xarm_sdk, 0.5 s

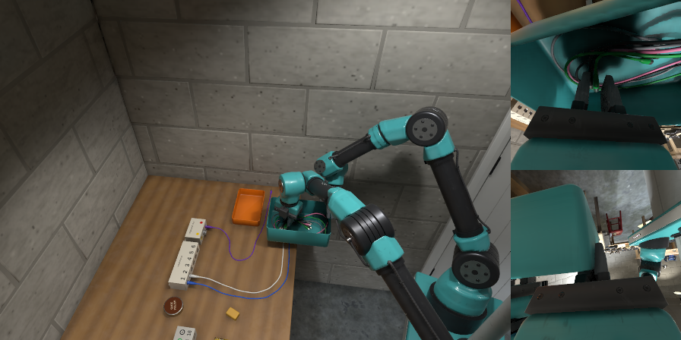R 509 -270 940, -18 62 -77, -96 -28 0, 3. L 659 -196 920, 1 7 -100, -99 13 0, 21. Camera 374 652 2021, 32 -66 -68, -91 -42 -2
right.set_servo_cartesian([509.1, -270.3, 940.4, -179.7, 39.9, -73.7])
right.set_gripper_position(25)
left.set_servo_cartesian([659.2, -195.6, 919.9, -180.0, 4.1, -97.4])
left.set_gripper_position(187)

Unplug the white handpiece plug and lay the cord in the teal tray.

right.set_servo_cartesian([509.2, -270.6, 941.1, -179.0, 40.1, -73.2])
right.set_gripper_position(5)
left.set_servo_cartesian([666.5, -193.1, 955.1, -180.0, 4.1, -97.4])
